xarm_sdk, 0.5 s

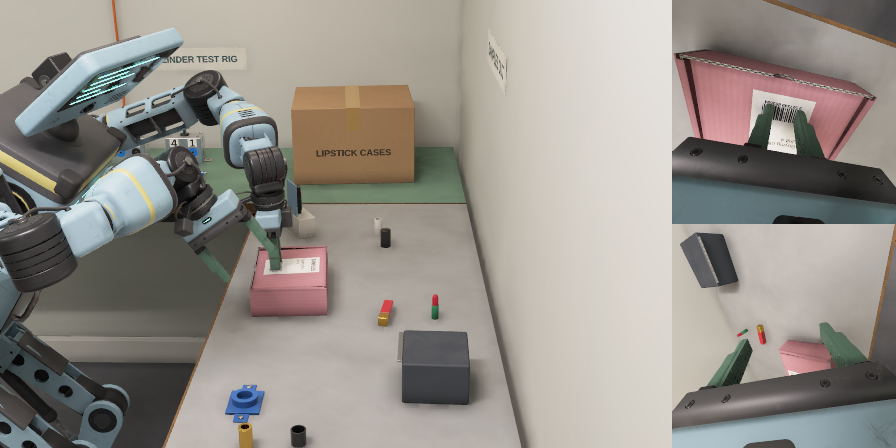R 539 -237 176, 57 3 -82, -82 -3 -57, 90. L 559 7 70, 7 0 -100, -4 100 0, 28. Base. Camera 794 -1712 818, -6 93 -36, 100 5 -2
right.set_servo_cartesian([538.7, -237.2, 176.0, -145.5, 0.4, -87.6])
right.set_gripper_position(692)
left.set_servo_cartesian([558.8, 6.7, 70.5, 179.9, 3.9, -177.9])
left.set_gripper_position(214)
base.move(0.0, 0.0, 0.0)

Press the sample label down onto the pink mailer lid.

right.set_servo_cartesian([538.8, -237.3, 176.0, -145.5, 0.4, -87.6])
left.set_servo_cartesian([556.6, 12.6, 97.3, 179.7, 3.4, -177.9])
left.set_gripper_position(237)
base.move(0.0, -0.1, 0.0)
